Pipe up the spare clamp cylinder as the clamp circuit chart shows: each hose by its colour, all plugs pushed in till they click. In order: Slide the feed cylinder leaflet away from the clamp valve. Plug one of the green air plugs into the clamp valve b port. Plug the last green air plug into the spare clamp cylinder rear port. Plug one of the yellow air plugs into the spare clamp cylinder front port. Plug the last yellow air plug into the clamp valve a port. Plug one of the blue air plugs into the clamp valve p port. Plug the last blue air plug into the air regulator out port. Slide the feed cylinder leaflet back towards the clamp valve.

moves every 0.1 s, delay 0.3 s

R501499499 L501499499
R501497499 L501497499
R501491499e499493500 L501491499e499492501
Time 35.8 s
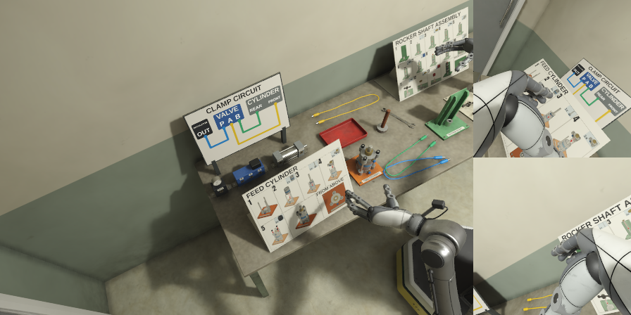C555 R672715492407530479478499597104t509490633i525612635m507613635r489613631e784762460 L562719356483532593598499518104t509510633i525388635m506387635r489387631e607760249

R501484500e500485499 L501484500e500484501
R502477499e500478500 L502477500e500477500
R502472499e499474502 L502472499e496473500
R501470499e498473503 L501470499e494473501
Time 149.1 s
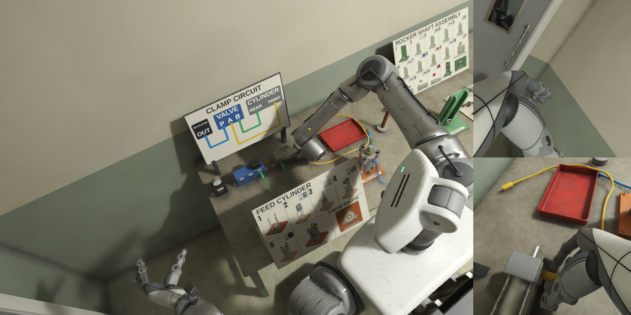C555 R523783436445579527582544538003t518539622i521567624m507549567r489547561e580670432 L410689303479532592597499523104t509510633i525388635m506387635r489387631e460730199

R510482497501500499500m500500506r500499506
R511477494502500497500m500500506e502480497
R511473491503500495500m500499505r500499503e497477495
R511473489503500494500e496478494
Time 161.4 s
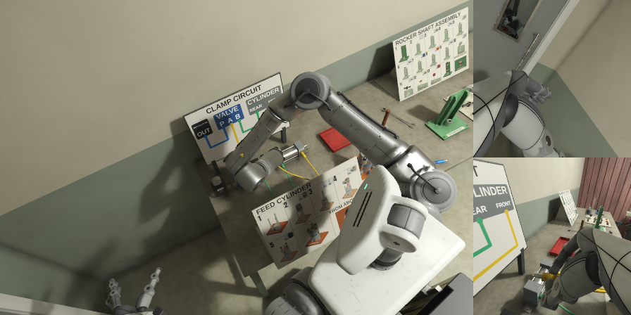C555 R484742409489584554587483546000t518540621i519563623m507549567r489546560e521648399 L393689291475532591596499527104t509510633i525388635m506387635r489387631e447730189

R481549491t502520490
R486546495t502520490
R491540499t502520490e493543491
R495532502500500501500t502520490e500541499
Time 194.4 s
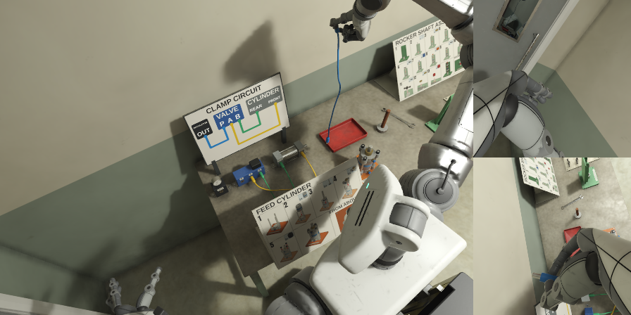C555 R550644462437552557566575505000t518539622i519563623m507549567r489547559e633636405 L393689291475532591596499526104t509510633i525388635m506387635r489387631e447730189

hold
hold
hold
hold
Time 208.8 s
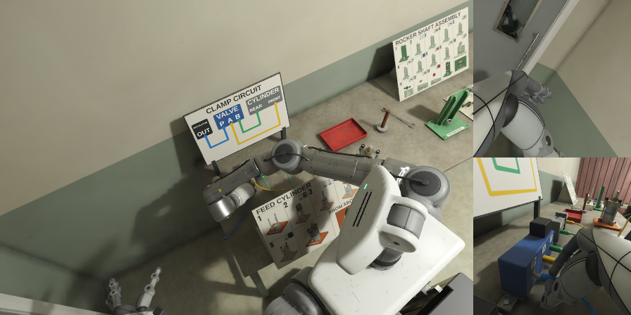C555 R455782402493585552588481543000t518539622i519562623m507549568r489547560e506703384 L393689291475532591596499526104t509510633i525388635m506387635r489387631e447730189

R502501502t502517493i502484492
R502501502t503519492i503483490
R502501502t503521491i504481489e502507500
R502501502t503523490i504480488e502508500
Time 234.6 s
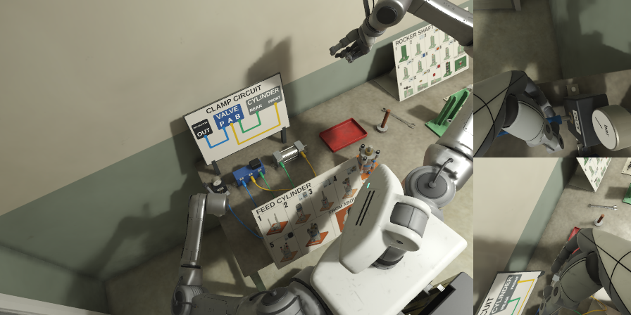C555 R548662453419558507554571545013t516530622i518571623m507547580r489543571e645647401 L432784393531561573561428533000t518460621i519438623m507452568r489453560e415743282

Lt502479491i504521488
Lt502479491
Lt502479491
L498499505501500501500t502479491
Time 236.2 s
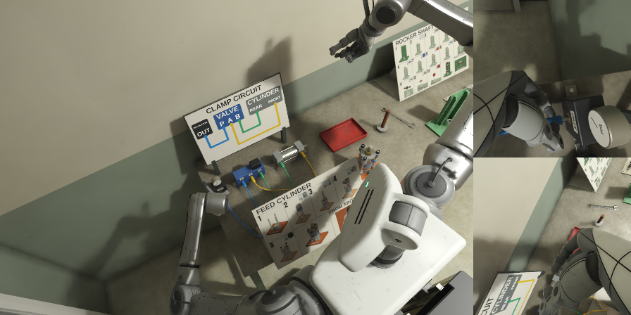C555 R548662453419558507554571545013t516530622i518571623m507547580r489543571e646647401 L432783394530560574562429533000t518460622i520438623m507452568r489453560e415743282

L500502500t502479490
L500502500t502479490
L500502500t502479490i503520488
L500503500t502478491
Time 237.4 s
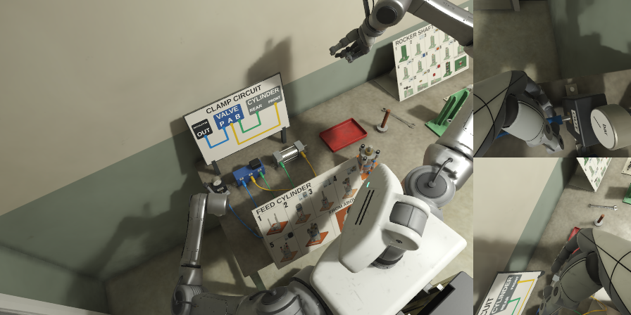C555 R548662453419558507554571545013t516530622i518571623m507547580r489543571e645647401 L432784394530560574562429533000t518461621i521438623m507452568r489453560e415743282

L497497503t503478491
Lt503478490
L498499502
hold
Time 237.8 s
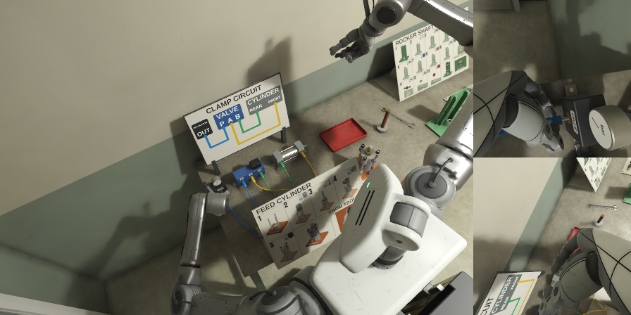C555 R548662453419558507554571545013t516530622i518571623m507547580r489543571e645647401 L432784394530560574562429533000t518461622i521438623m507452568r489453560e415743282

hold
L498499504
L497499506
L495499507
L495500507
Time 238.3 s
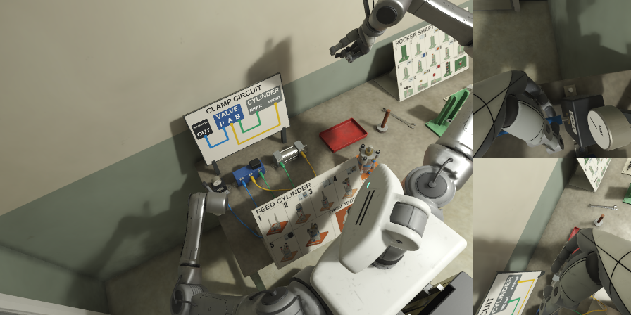C555 R548662453419558507554571545013t516530622i518571623m507547580r489543571e645647401 L432784394530560574562429533000t518461621i520438623m507452568r489453560e415743282

L495500508t502479491
L494500510t502478491
L493500511t502478492
L494500511t502478492
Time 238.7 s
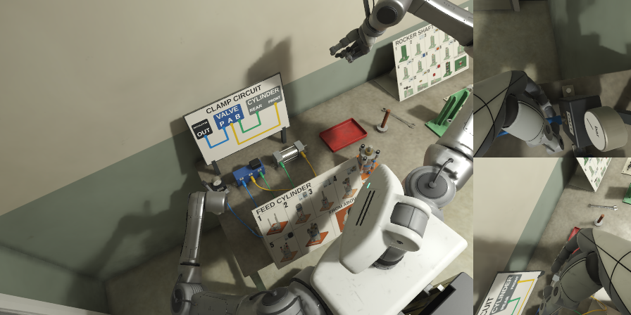C555 R548661453419558507554571545013t516530622i518571623m507547580r489543571e645647401 L431783395531560574562429533000t518461621i520439622m507452568r489453560e415743283

L495501509t502478492
Lt502478492
L497501505t502478491
L498501503t502478491
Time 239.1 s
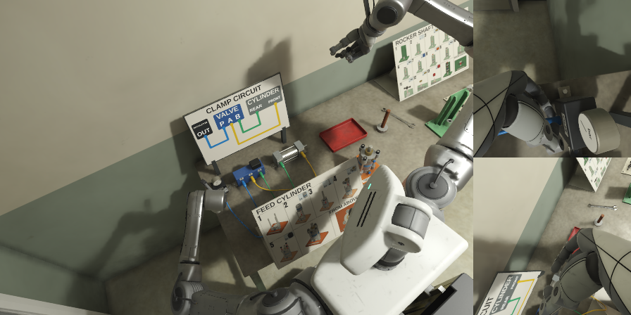C555 R548662453419558507554571545013t516530622i518571623m507547580r489543571e645647401 L430783397531560574562429533000t518462621i520439621m507452568r489453560e415742285

L498501502t502478492
Lt502478492
Lt502478492
Lt502478491
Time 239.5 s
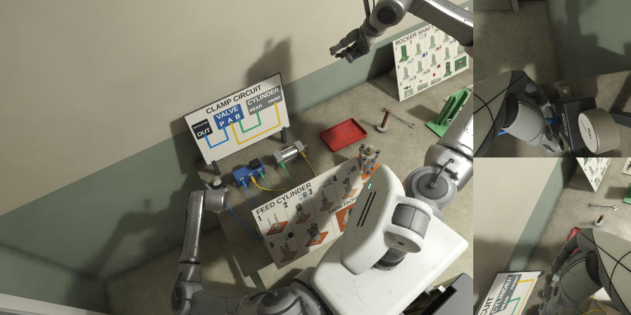C555 R548662453419558507554571545013t516530622i518571623m507547580r489543571e645647401 L430783397530560574562429533000t518462621i520439621m507452568r489453560e415742285

L499501503t502478491
L500501500t502478491
L501501497t502478492
Lt502478492
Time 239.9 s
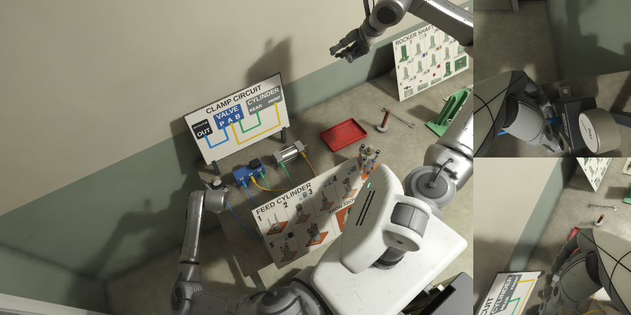C555 R548662453419558507554571545013t516530622i518571623m507547580r489543571e645647401 L430783397530560574562429533000t518462621i520439621m507452568r489453560e415742285

Lt502478491
L501500498t502478491
Lt502478491e503504502
Lt502478491
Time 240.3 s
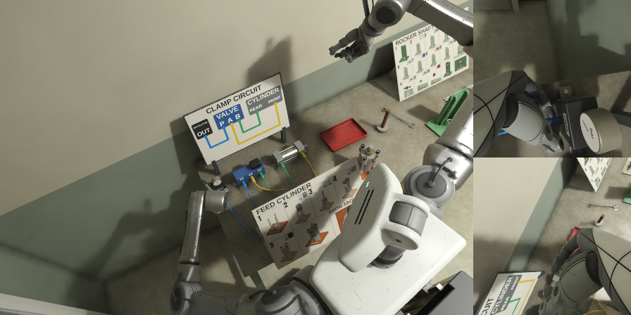C555 R548662454419558507554571545013t516530622i518571623m507547580r489543571e645647401 L430783396530560574562429533000t518462621i521439622m507452568r489453560e415742284

Lt502478491
Lt502483493i502515492
L500500498t500494498i500505498
L500500498t500501500i501500500
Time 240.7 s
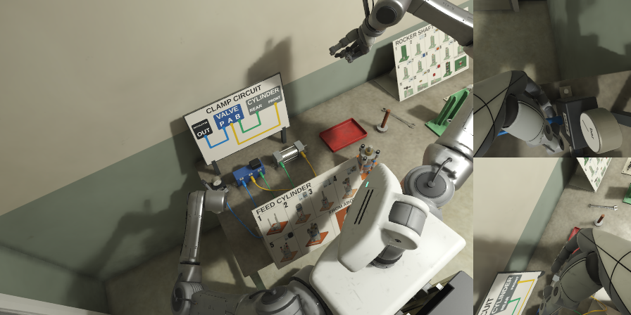C555 R548662453419558507554571545013t516530622i518571623m507547580r489543571e646647401 L431783396530560574562429533000t518462621i521439622m507452568r489453560e415743284

L500500498i501499500
L500500498500500501500
Lt500500499i500499500
L500499499t500502500i500497500
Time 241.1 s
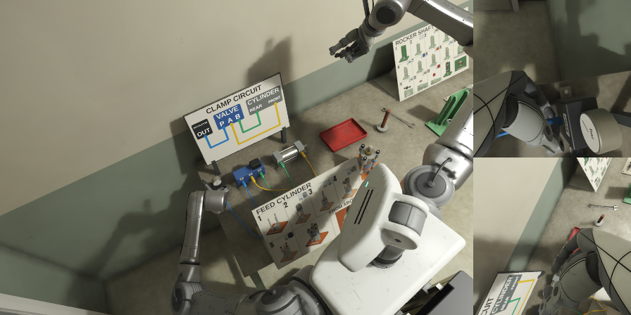C555 R548662453419558507554571545013t516530622i518571623m507547580r489543571e646647401 L430783396530560574562429533002t517464622i520439622m507452568r489453560e415743284

L498496497t499505500i499493500m500501504r500501503
L495493496t499505501i498493501m500501507r500503507
L493490493m500502508r500503507
L493487491t500501500m500500507r500502507
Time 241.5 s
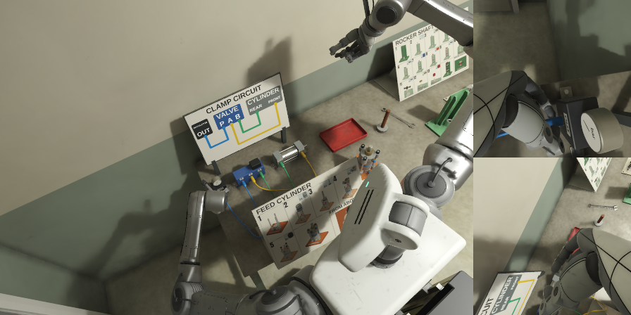C555 R548662453419558507554571545013t516530622i518571623m507547580r489543571e646648401 L430783396530561574562429533006t517466622i520436622m507452568r489453560e415743284

L494482488498500504500m500500505
L496477485496500507500t500499500r500500503
L499475483495500509500m500500502
L501477483495500509500r500500501
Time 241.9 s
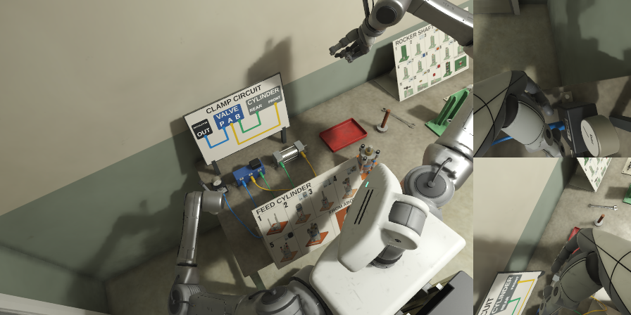C555 R548662453419558507554571545013t516530622i518571623m507547580r489543571e646647401 L428780394530561574562429533012t516470622i518430623m507454577r489456568e413741282

L501485489496501506500
hold
L500499499
L500499499500500500500
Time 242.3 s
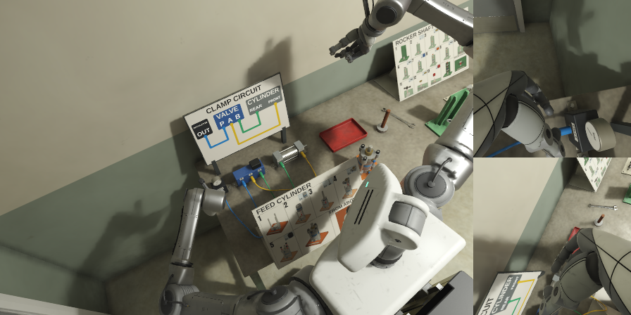C555 R548662453419558507554571545013t516530622i518571623m507547580r489543571e646647401 L427771388522568570570439537011t516469622i518430623m507453580r489456571e409735281

hold
B494499502
L501499499 B484498506
B471496511
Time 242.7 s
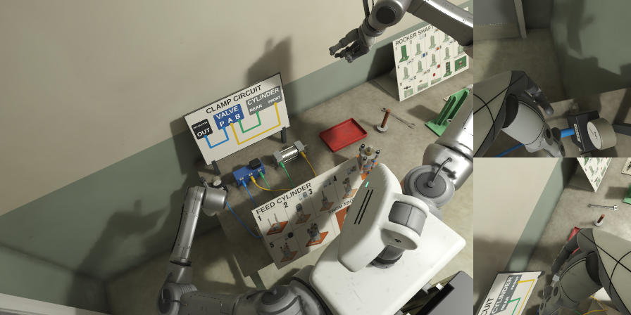C555 R548662453419558507554571545013t516530622i518571623m507547580r489543571e646647401 L427770387521570569571441538011t516469622i518430623m507453580r489457571e408733282

B460494515
B450493519
B442492522
B436490524
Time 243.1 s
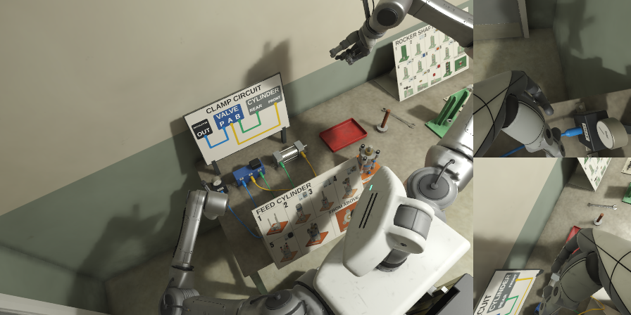C555 R549662450419558506554571545013t516530622i518571623m507547580r489543571e648647398 L429770381520570569571441539011t516469622i518430623m507453580r489457571e412733275

B433489525
B432489526
B433490526
B436490524
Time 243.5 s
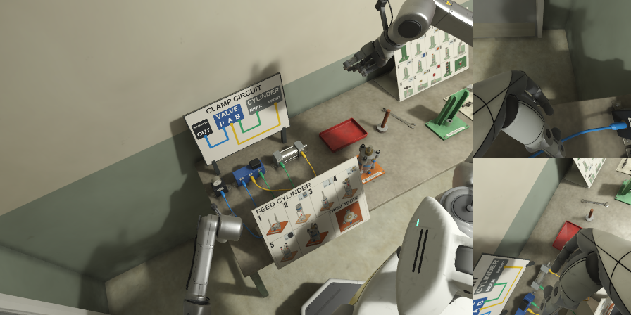C555 R555662432418558501551571549013t516530622i518571623m507547580r489543571e657647387 L439770356516570570568441543011t516469622i518430623m507453580r489457571e429733250

B442492522
B451493519
B461494515
B471495511
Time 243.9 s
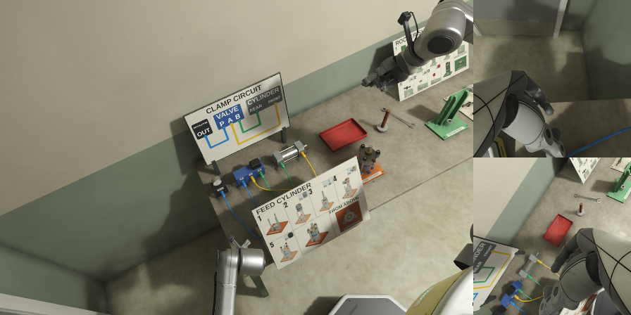C555 R564662412418558495547571552013t516530622i518571623m507547580r489543571e668647375 L454769328511569571565441548011t516469622i518430623m507453580r489457571e451733222

B483498506
hold
hold
hold
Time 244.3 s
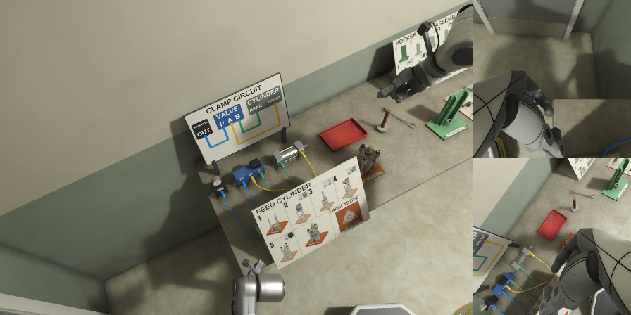C555 R570662400419558491545571554013t516530622i518571623m507547580r489543571e675648368 L464769311507569572563441551011t516469622i518430623m507453580r489457571e466733205

hold
hold
hold
hold
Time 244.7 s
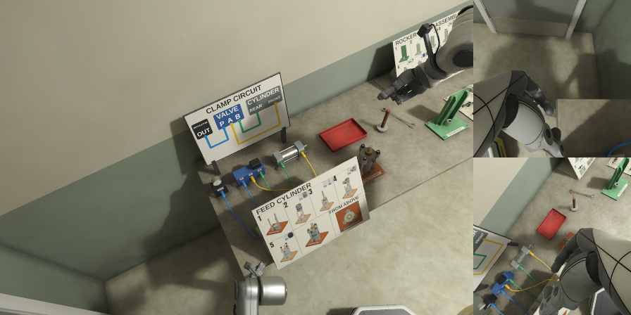C555 R570662400419558491545571554013t516530622i518571623m507547580r489543571e676648367 L464770310507570571563441551011t516469622i518430623m507453580r489457571e467733204

hold
L509492504499504501500
L520485509498508503500
L524483511497512505500
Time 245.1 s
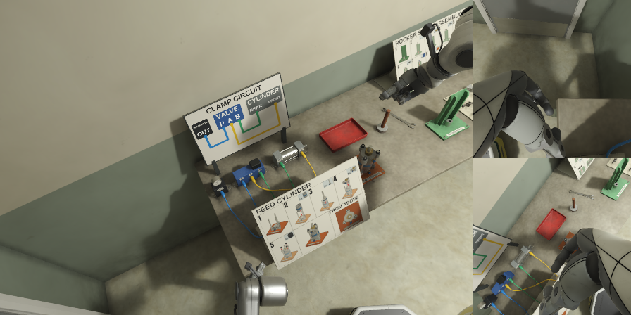C555 R571662399419558491544571555013t516530622i518571623m507547580r489543571e677647367 L465769310507570571563441551011t516469622i518430623m507453580r489457571e467733204

R502498498 L522486511497515507500
L519490509496517507500
L517492509497518507500
L516492508498518507500
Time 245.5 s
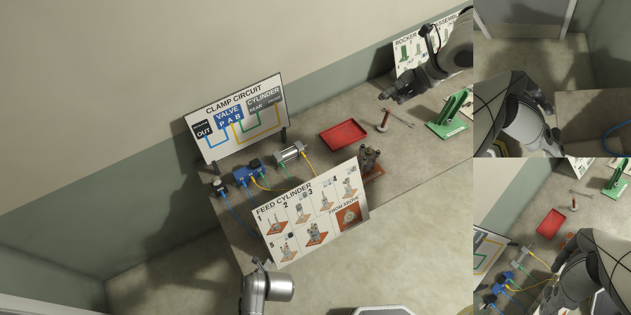C555 R571662399419558491545571554013t516530622i518571623m507547580r489543571e676647367 L471765313511572569570445546011t516469622i518430623m507453580r489457571e466731208

L516493507498518508500
L516493507498517508500
L516495507499518508500e499496507
L516495506500518508500
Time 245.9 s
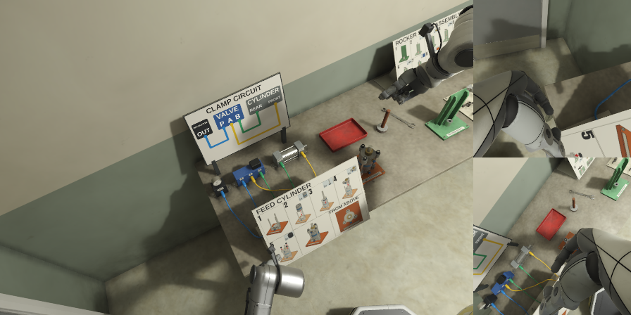C555 R571662399419558491545571554013t516530622i518571623m507547580r489543571e677647367 L479762317520576562584455529011t516469622i518430623m507453580r489457571e464727213

L515496506500517508500
L515496506501517507500
R500499498 L515497505501517507500
L515497505502518508500
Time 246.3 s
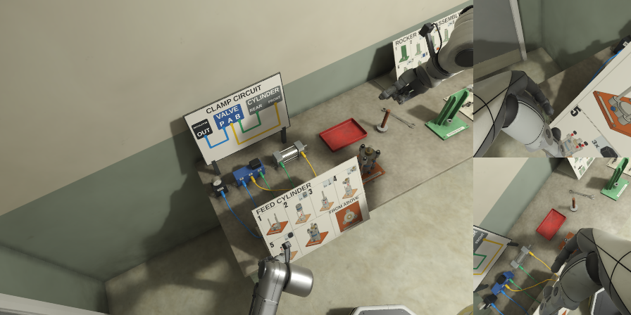C555 R571662399419558491545571554013t516530622i518571623m507547580r489543571e677647367 L486760320525580555594466507011t516469622i518430623m507453580r489457571e463724215

L515498505503518508500
L515498505503517507500
L515499504503517507500
L515499504504517507500
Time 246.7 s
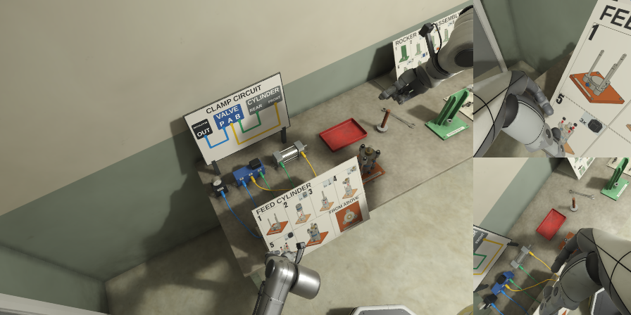C555 R571662399419558491545571554013t516530622i518571623m507547580r489543571e677647367 L492759322529582549596477483011t516469622i518430623m507453580r489457571e462721217

L516500504504518507500
L516500504505518506500
L515500503505517506500
L515501503506517506500
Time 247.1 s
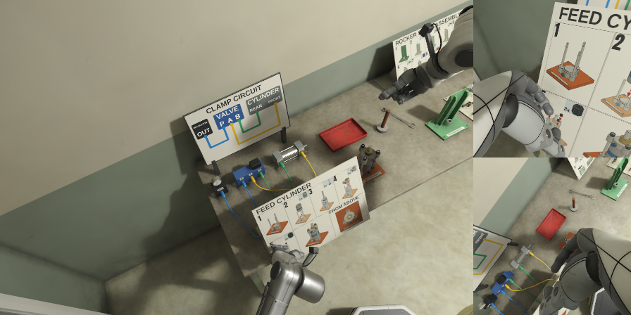C555 R571662399419558491545571554013t516530622i518571623m507547580r489543571e677647367 L500759325532584545589490456011t516469622i518430623m507453580r489457571e461719216

L516502503506518505500
L517503503506518504500
L516503503506517504500
L516504503507517504500
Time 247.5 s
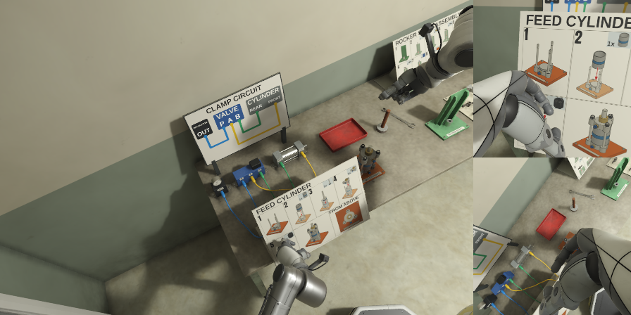C555 R571662399419558491545571554013t516530622i518571623m507547580r489543571e677647367 L505760327535584542578500437011t516469622i518430623m507453580r489457571e461719215

L517506503508518504500
L518507503508518503500
L519508503507517503500
L519510503507517502500
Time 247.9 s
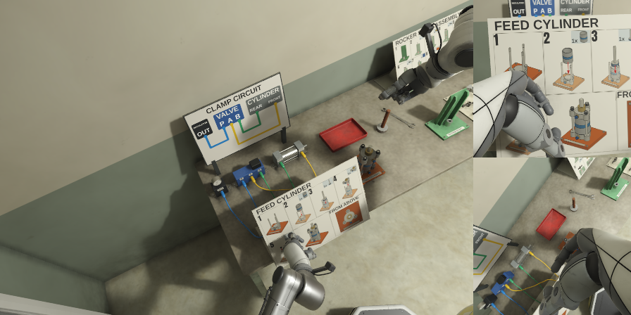C555 R571662399419558491545571554013t516530622i518571623m507547580r489543571e677647367 L512761328539583540559510420011t516469622i518430623m507453580r489457571e460718214

L521513504508518502500
L523519504508517501500
L525523504507516501500
L524527503505510500500
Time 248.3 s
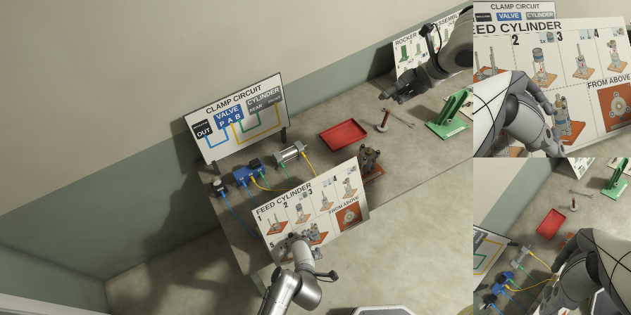C555 R571662399419558491545571554013t516530622i518571623m507547580r489543571e677647367 L520765330545581538537521410011t516469622i518430623m507453580r489457571e460717215

L520525502
L512517500
hold
L501500499
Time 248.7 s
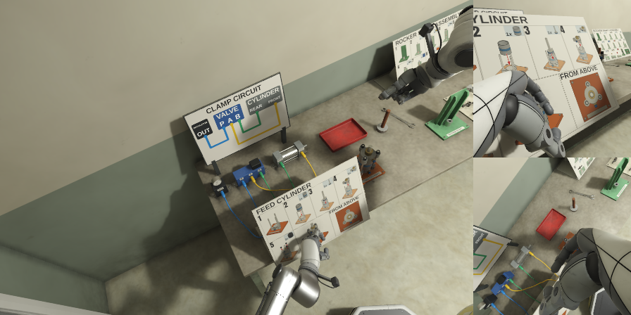C555 R571662399419558491545571554013t516530622i518571623m507547580r489543571e677647367 L530774332552578535517531406011t516469622i518430623m507453580r489457571e461718222

hold
L500500500
L497504505
L495507511
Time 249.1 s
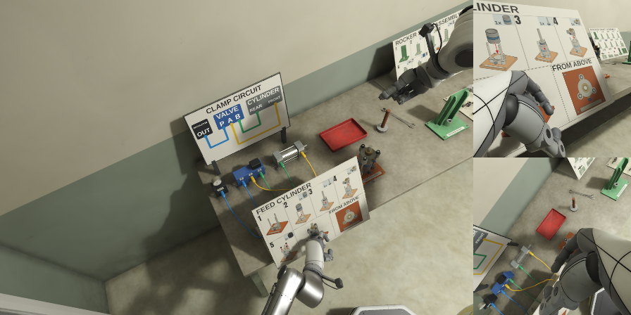C555 R571662399419558491545571554013t516530622i518571623m507547580r489543571e676647367 L533778332552578535517531406011t516469622i518430623m507453580r489457571e464723222

L493507515
L490505518
L489504519499500500500
L489501519r500500501
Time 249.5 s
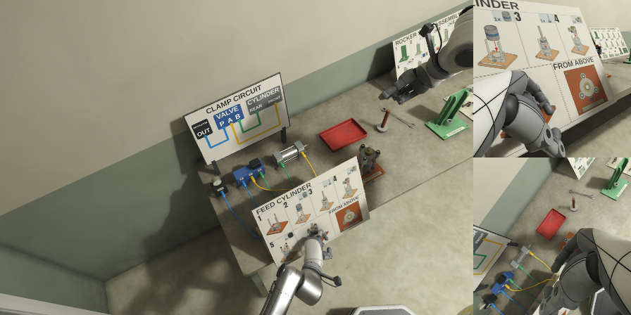C555 R571662399419558491545571554013t516530622i518571623m507547580r489543571e677647367 L533780335552578535517531406011t516469622i518430623m507453580r489457571e464723225

L489499519
L490499519
L491499516
L492499513r501500500
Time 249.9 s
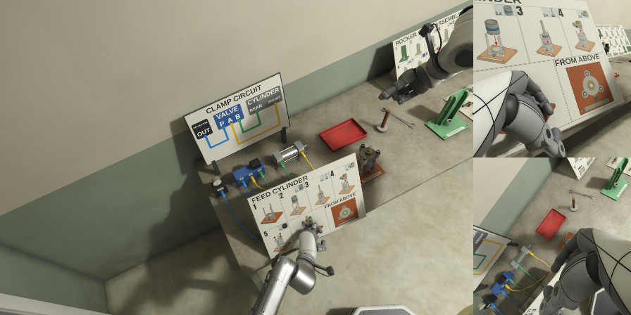C555 R571662399419558491545571554013t516530622i518571623m507547580r489543571e676647367 L528782343552578535517530406011t516469622i518430623m507453580r489457571e464717234

L494499510
L495499508
Li499499500
Lr499500500
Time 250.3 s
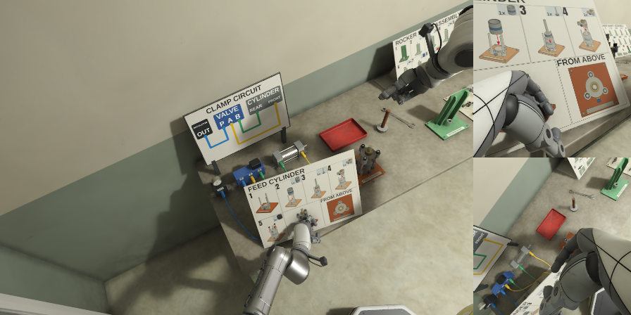C555 R571662399419558491545571554013t516530622i518571623m507547580r489543571e676647367 L525782350552578535517530406011t516469622i518430623m507453580r489457572e465711242

hold
Li499499501
L500499499
hold
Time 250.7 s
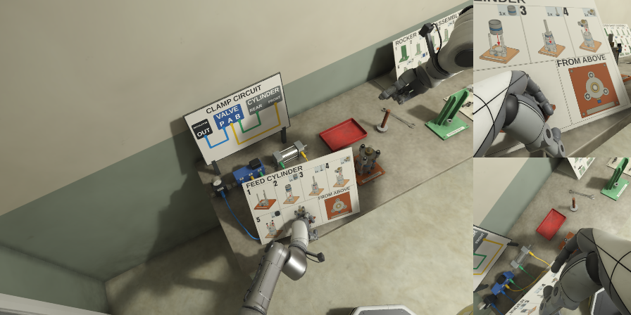C555 R571662399419558491545571554013t516530622i518571623m507547580r489543571e677647367 L524782352552578535517530406012t516469622i518429623m507453580r489457571e466709245

L501499498
L502499496
L503498494i500500499
L503497493
L505495490
L506494487
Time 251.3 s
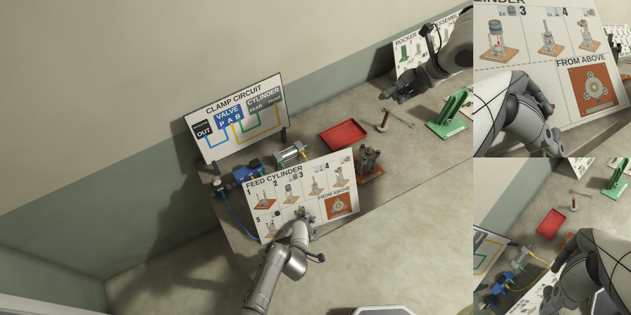C555 R571662399419558491545571554013t516530622i518571623m507547580r489543571e677647367 L524782352552578535517530406012t516469622i518429624m507453580r489457571e466710244

L508492483
L510488479
L512480476
L513470473
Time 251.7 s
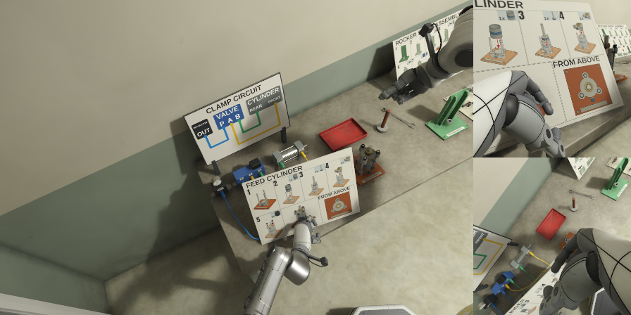C555 R571662399419558491545571554013t516530622i518571623m507547580r489543571e677647367 L526780348552578535517530406012t516469622i518429623m507453580r489457571e465712240

L514463472
L514460472
L513461475
L511465478
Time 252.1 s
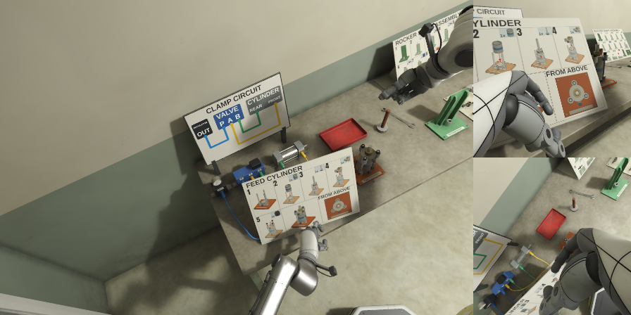C555 R571662399419558491544571554013t516530622i518571623m507547580r489543571e677647367 L530771338552578535517530406012t516469622i518429623m507453580r489457571e462715230

L508475484
L504488491
hold
hold
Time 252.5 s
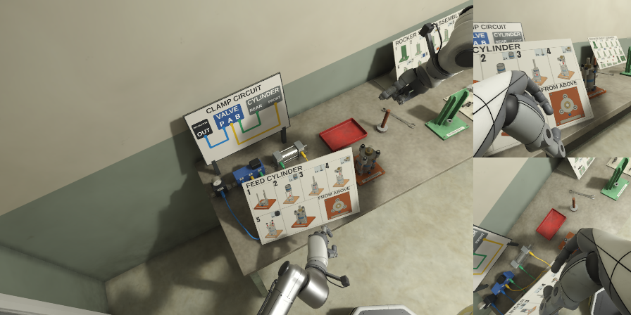C555 R571662399419558491544571554013t516530622i518571623m507547580r489543571e677647367 L534756328552578535517531406012t516469622i518429623m507453580r489457571e459711221

hold
hold
hold
hold
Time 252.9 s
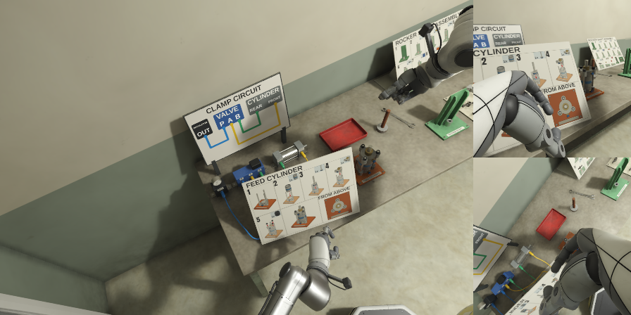C555 R571662399419558491545571554013t516530622i518571623m507547580r489543571e676647367 L535755327552578535517530406012t516469622i518429623m507453580r489457571e458710220

hold
hold
hold
hold
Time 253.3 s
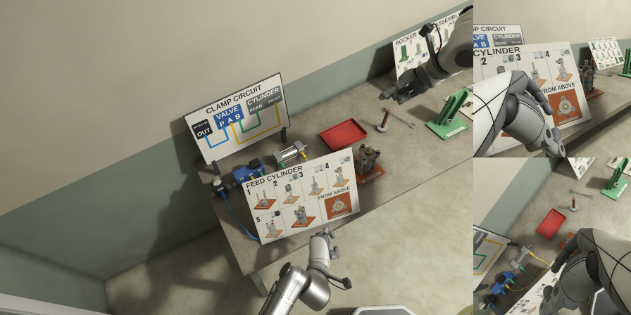C555 R571662399419558491545571554013t516530622i518571623m507547580r489543571e677647367 L535754327552578535517530406012t516469622i518429623m507453580r489457571e458710220

hold
hold
